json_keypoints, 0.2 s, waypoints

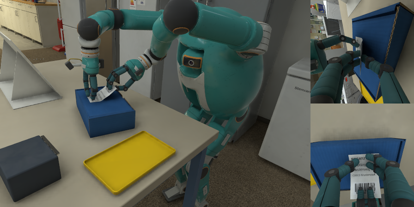R 575 -21 92, 1 -2 -100, -4 -100 2, 14, tips 0 -16 145, 12 15 146, -12 16 147. L 496 -21 108, 83 -4 -56, -56 4 -83, 0, tips 0 4 145, 12 -9 146, -12 -9 146. Base. Camera 767 733 443, -48 -76 -45, -86 50 7
{"right": {"points": [573.8, -18.4, 211.9, 576.2, -4.0, 91.5, 574.7, -38.4, 92.3], "thumb": [0.0, -15.8, 145.0], "index": [11.5, 15.4, 146.3], "middle": [-11.5, 16.2, 146.9]}, "left": {"points": [397.1, -16.4, 175.2, 490.8, -20.8, 99.6, 502.0, -21.6, 116.2], "thumb": [0.0, 4.0, 144.8], "index": [11.5, -9.0, 145.7], "middle": [-11.5, -8.5, 146.1]}, "base": [0.0, 0.0, 0.000]}

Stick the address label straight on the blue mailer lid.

{"right": {"points": [574.7, -18.8, 206.4, 576.7, -4.2, 85.9, 575.1, -40.1, 86.9], "thumb": [0.0, -16.9, 145.8], "index": [11.5, 16.2, 146.5], "middle": [-11.5, 16.3, 147.1]}, "left": {"points": [397.2, -16.4, 175.2, 490.8, -20.9, 99.6, 502.0, -21.6, 116.1], "thumb": [0.0, 0.0, 142.8], "index": [11.5, -4.5, 143.7], "middle": [-11.5, -3.5, 143.6]}, "base": [0.0, -0.2, 0.000]}
